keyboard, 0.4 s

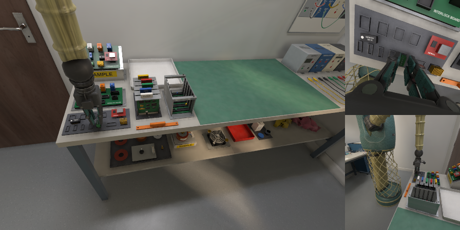R -273 525 471, 0 100 0, 97 0 23, 20. Base. Camera 580, 6 71 70, 100 -9 0

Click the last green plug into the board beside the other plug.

> d1 f13 s1
